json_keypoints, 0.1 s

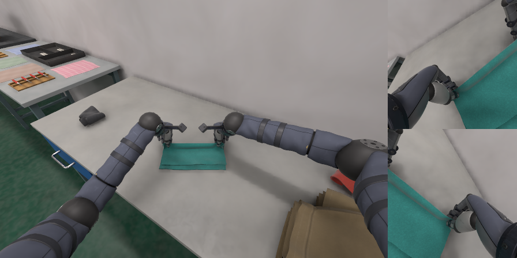R 655 -107 840, -1 0 -100, 99 12 -1, 2, tips 14 36 125, 21 53 126, 4 52 127, -12 47 121, -27 49 110. L 654 112 840, -1 -1 -100, -99 13 1, 1, tips 15 -34 126, 21 -51 126, 5 -49 127, -13 -47 122, -28 -49 109. Base. Head 0 42. Camera 134 0 1387, 74 0 -67, 0 -100 0
{"right": {"points": [655.6, -106.7, 959.8, 644.0, -108.6, 839.9, 665.6, -105.9, 839.7], "thumb": [14.4, 36.0, 125.4], "index": [20.6, 53.0, 126.4], "middle": [4.3, 52.5, 127.1], "ring": [-12.4, 46.8, 121.5], "little": [-27.4, 48.8, 109.6]}, "left": {"points": [655.5, 112.9, 959.6, 644.0, 113.1, 839.7, 665.0, 110.4, 839.6], "thumb": [15.3, -33.8, 125.5], "index": [20.6, -50.7, 125.7], "middle": [4.6, -49.4, 126.5], "ring": [-12.7, -46.6, 121.9], "little": [-27.9, -49.2, 109.2]}, "base": [0.0, 0.0, 0.000], "head": [-0.001, 0.731]}

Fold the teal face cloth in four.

{"right": {"points": [667.4, -108.6, 949.7, 657.2, -110.6, 829.7, 677.1, -108.2, 829.7], "thumb": [16.5, 57.5, 117.8], "index": [19.6, 40.3, 121.8], "middle": [4.7, 43.7, 122.5], "ring": [-12.3, 46.9, 121.1], "little": [-27.1, 49.5, 109.6]}, "left": {"points": [667.1, 114.0, 949.3, 656.7, 114.5, 829.4, 676.6, 111.9, 829.3], "thumb": [16.6, -55.4, 117.8], "index": [19.9, -40.3, 122.1], "middle": [4.8, -42.7, 123.1], "ring": [-12.6, -47.4, 121.9], "little": [-27.8, -49.5, 109.2]}}
